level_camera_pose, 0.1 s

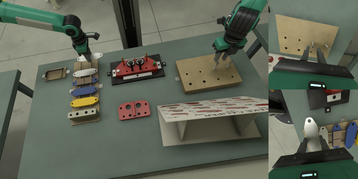R -326 651 555, 0 100 -1, 14 -1 -99, 43. L 337 618 458, 0 100 0, 99 0 14, 27. Base. Camera 1541, -10 89 45, 99 11 0
R419663389500600499514499401043 L584654364500600500599500514027 B500500500

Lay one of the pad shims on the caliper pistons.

R431656387500600499514499401030
